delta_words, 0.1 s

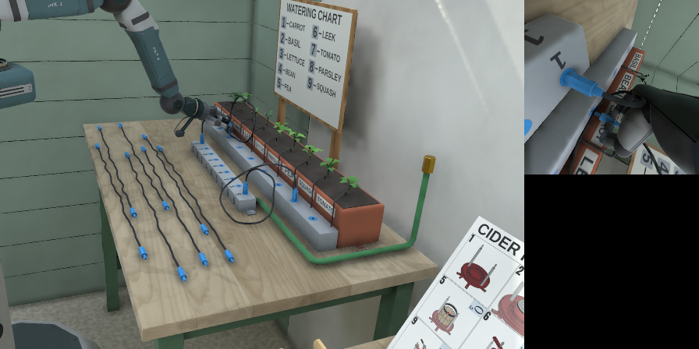R -65 520 1613, 91 41 -4, 3 3 100, 2, tips 18 34 106, 18 57 107, 7 45 62. Base. Camera 1427, 2 39 92, 100 -6 0

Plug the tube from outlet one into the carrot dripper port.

R left 1 down 5 away 1 tipaway 0 close 2t501505498i501494497m500500500 B500500500
